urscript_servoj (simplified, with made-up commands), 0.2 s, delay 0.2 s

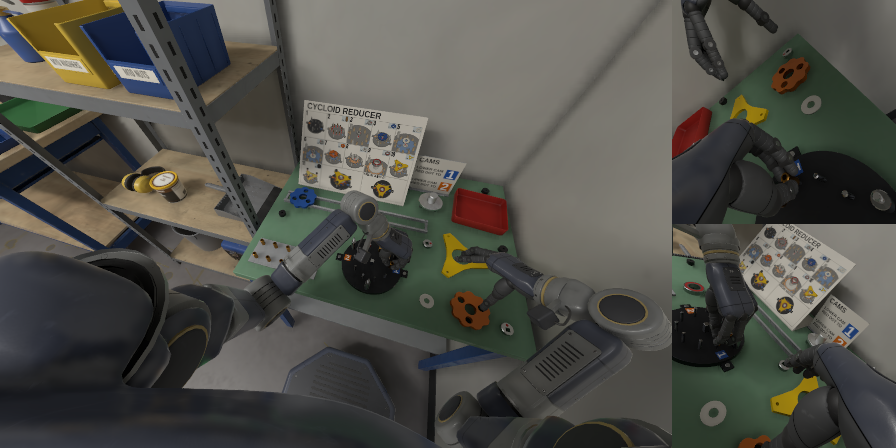R joints 34 9 1 118 48 -106 -38, 390 -238 128, 4 25 -97, 86 48 16, 96, tips 15 -12 123, 21 106 124, 4 106 125, -13 107 122, -28 104 102. L joints -1 28 -30 86 43 -86 -50, 426 -55 48, 0 -1 -100, -5 100 -1, 3, tips 15 -37 124, 24 -54 125, 6 -56 126, -10 -43 56, -22 -42 51. Torso joints 631. Base. Head 16 54. Camera 103 19 642, 56 16 -81, 28 -96 0
right: servoj([0.5923, 0.1602, 0.0196, 2.0535, 0.8391, -1.8473, -0.6708])
right: rq_move(0)
right: set_thumb([0.015, -0.012, 0.123])
right: set_index([0.021, 0.106, 0.124])
right: set_middle([0.004, 0.106, 0.125])
right: set_ring([-0.013, 0.107, 0.122])
right: set_little([-0.028, 0.104, 0.102])
left: servoj([-0.0262, 0.4803, -0.5214, 1.4952, 0.7565, -1.4928, -0.8707])
left: rq_move(247)
left: set_thumb([0.015, -0.037, 0.124])
left: set_index([0.024, -0.054, 0.125])
left: set_middle([0.006, -0.056, 0.126])
left: set_ring([-0.010, -0.043, 0.056])
left: set_little([-0.022, -0.042, 0.051])
set_torso([0.631])
set_base([0.000, 0.000, 0.0000])
set_head([0.2791, 0.9411])

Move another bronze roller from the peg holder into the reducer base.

left: servoj([-0.0220, 0.4608, -0.5238, 1.4749, 0.7506, -1.4653, -0.8982])
left: rq_move(255)
left: set_thumb([0.014, -0.044, 0.122])
left: set_index([0.023, -0.053, 0.124])
left: set_middle([0.006, -0.051, 0.123])
left: set_ring([-0.010, -0.042, 0.056])
left: set_little([-0.022, -0.042, 0.050])
